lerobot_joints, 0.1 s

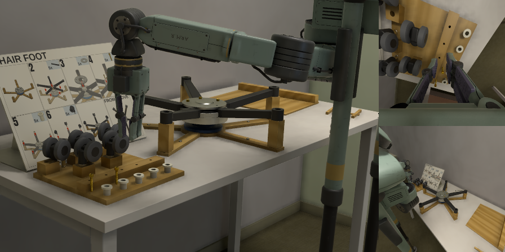R joints -111 98 83 86 82 98 94, 444 518 123, 0 -1 -100, -94 -34 0, 20. Torso joints 600. Base. Camera -558 1474 513, 63 -73 -26, -75 -66 3
{"j1.pos": -110.7, "j2.pos": 98.2, "j3.pos": 82.6, "j4.pos": 85.8, "j5.pos": 81.7, "j6.pos": 98.1, "j7.pos": 93.9, "grip.pos": 17, "t1.pos": 600.3, "forward.pos": 0.0, "left.pos": 0.0, "turn_left.pos": 0.0}

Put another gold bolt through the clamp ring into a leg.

{"j1.pos": -109.9, "j2.pos": 96.5, "j3.pos": 84.6, "j4.pos": 77.6, "j5.pos": 84.6, "j6.pos": 96.4, "j7.pos": 103.9, "grip.pos": 17, "t1.pos": 600.2, "forward.pos": 0.0, "left.pos": 0.0, "turn_left.pos": 0.0}
